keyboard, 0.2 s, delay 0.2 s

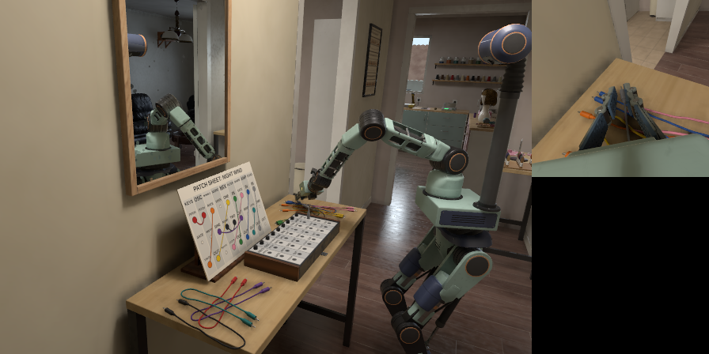R 194 611 1786, -24 57 79, 96 0 29, 18. Base. Camera 1450, 1 28 96, 100 -3 0

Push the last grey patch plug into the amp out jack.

> d1 f9 w1
